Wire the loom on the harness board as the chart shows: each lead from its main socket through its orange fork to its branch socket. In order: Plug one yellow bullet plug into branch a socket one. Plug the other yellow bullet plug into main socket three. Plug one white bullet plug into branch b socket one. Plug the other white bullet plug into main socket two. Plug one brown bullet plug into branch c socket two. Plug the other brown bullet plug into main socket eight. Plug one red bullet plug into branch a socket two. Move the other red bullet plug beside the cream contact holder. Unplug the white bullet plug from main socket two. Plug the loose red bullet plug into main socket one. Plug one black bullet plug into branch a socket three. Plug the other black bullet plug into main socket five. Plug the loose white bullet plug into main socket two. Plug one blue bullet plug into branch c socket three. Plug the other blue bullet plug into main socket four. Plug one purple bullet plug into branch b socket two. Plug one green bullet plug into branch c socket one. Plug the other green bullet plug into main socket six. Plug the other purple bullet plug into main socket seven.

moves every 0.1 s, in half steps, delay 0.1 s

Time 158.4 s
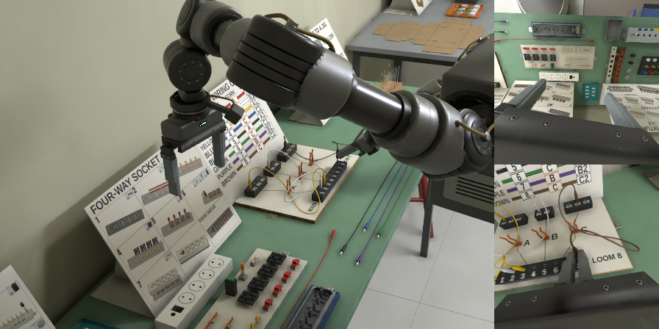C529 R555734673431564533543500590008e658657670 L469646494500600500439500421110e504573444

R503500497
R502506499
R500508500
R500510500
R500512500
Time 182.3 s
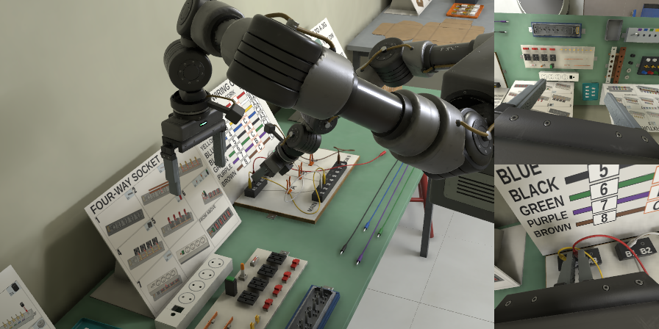C529 R490736648436571531544500590008e583648638 L469646494500600500439500421110e504573444

hold
hold
R502510499
R502518501
R502522501499500496500
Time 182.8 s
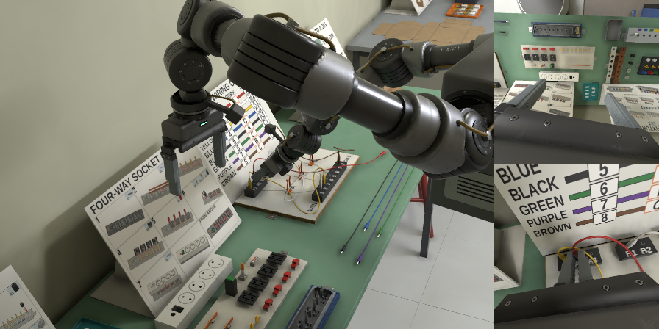C529 R490737648436570531544500590008e583649638 L469646494500600500439500421110e504573444

R502522501
R504524501
R504526501
R502524501
hold
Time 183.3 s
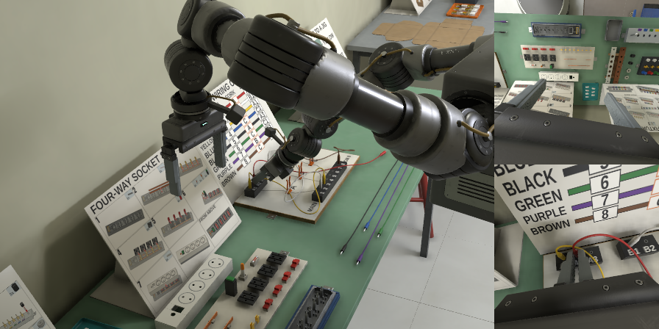C529 R490739648436570531544500590008e583650637 L469646494500600500439500421110e504573444

hold
hold
R502508501
R502502499498500499510
R500500500499500498507
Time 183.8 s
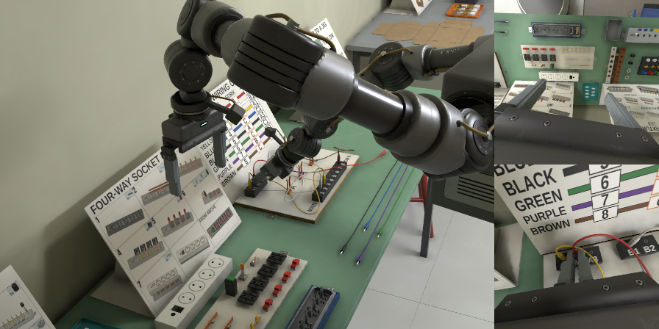C529 R490739648436570531544500590008e583650637 L469646494500600500439500421110e504573444

hold
hold
R502498499
R504494499
R508490498
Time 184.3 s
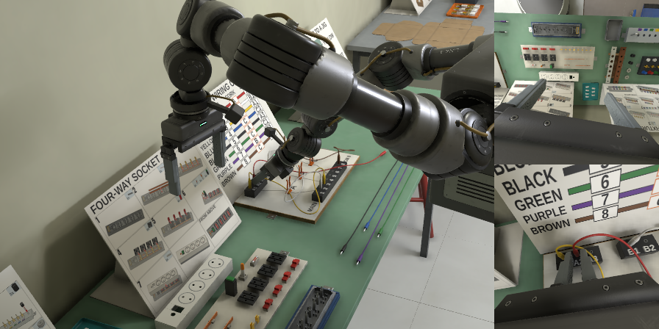C529 R490739648436571531544500590015e583649637 L469646494500600500439500421110e504572444

R513478494
R519466493
R523454493500498500500
R530448496499496498500
R537444500500494494500
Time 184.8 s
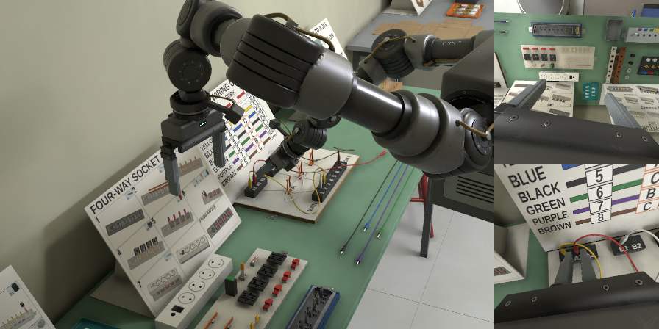C529 R495729646436571530542500591015e587641645 L469646494500600500439500421110e504573444

R545448504503490489500
R551454512504486484500
R556466519505482480500
R563478530505478476500
R568490535506476471500
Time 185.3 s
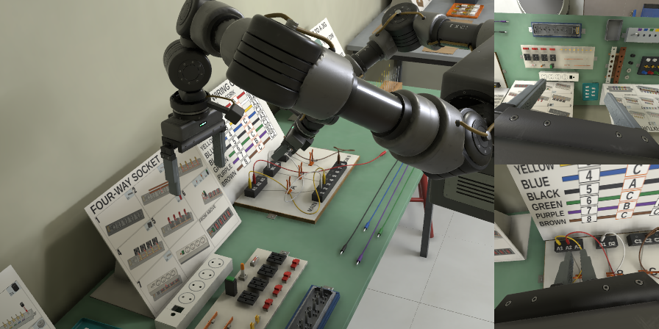C529 R509719650443578525529491595015e595627654 L469646494500600500439500421110e504573444

R569496538508474471500e533470528
R569498538508474471500e537484529
R571498538508474471500
R572498540508474471500
R572500540506474471500e528486519
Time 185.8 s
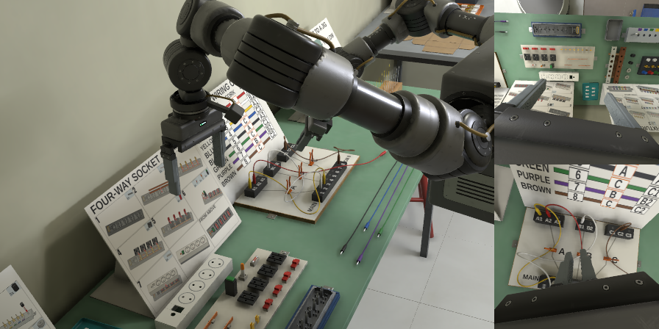C529 R527718659459589520503479598015e603620661 L469646494500600500439500421110e504573444

R572500540506474469500e530492518
R570502540508474469500e530500516
R570504540508474471500e525500514
R572508540508474471500e520500511
R572508540508474471500e517502510
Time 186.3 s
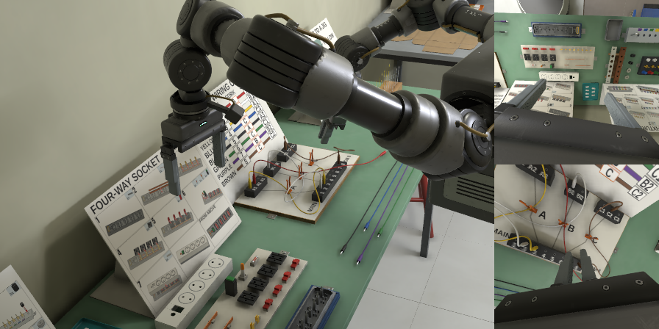C529 R545719670479596519474476594015e611619665 L469646494500600500439500421110e504573444

R572508540508474471500
R570508540508474471500e510502505
R572510542508474471500e512512507
R570512542508474471500
R570512542508474471500e510516505
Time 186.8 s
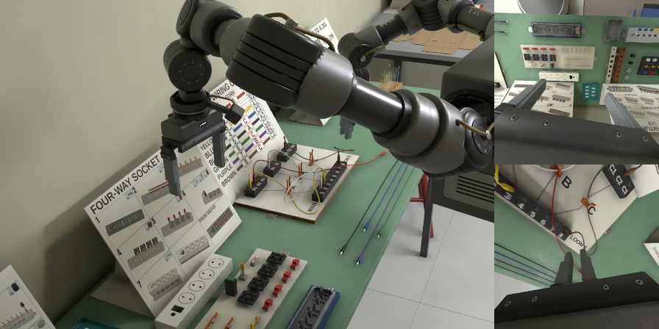C529 R563721680499597523447480582015e615621667 L469646494500600500439500421110e504573444

R570512542508474471500
R572516542508476471500
R570518542509476473500
R565518539507476473500
R560522537507476475500
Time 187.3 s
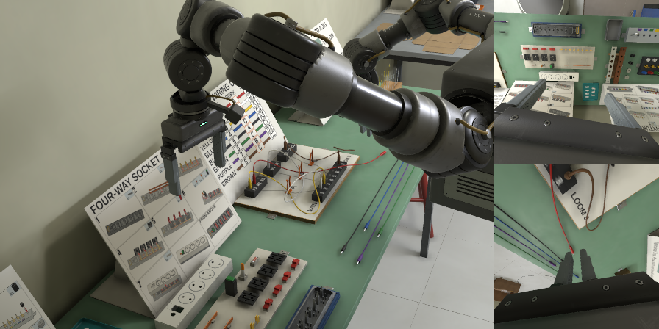C529 R581725691517593532426491567015e617623668 L469646494500600500439500421110e504572444

R551524531507480479500e507522502
R541522526505484482500e507530502
R530520518502490487500e504524501
R520518513502492491500e502514499
R512514507503496495500e502512499
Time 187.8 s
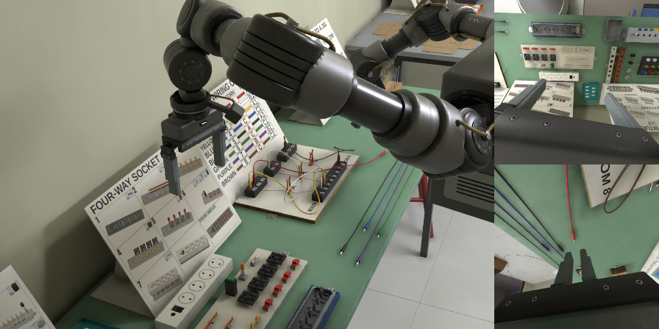C529 R591731698526589538417500556015e618629668 L469646494500600500439500421110e504572444

R505512503e495510497
Re498506499
R500502500
hold
hold
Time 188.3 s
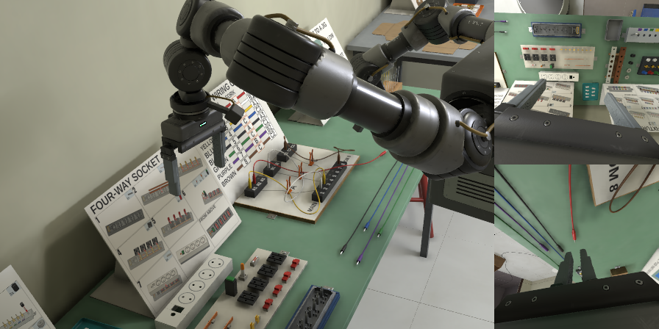C529 R592732698526588539417500556015e618630668 L469646494500600500439500421110e504573444

hold
R500504500503502497500
R500512500507504494500
R502522501512510490500
R505532503515514487500
R505538505517514487500
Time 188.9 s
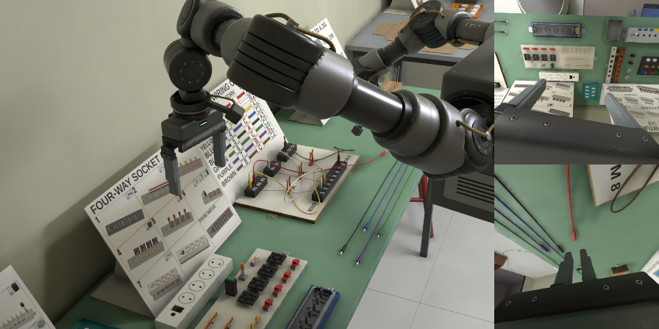C529 R592735698533584543420501560015e611636664 L469646494500600500439500421110e504573444

R507542504518512489500
R508542506512508492500
R508538506507504496500
R505530505
R503524503
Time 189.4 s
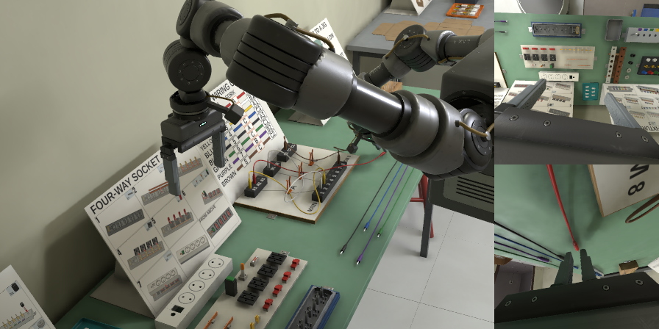C529 R594746700542577548425500566015e603648657 L469646494500600500439500421110e504573444

R501516502
R500508500
R500502500500500500500
R500502500500500500485
hold
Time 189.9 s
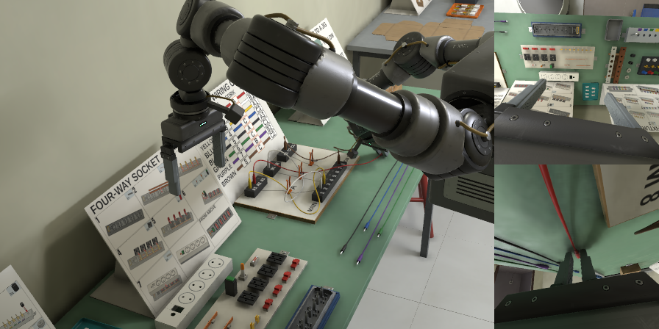C529 R594748700542577548425500566015e603650656 L469646494500600500439500421110e504573444

hold
hold
hold
hold
R501496502
R500490500
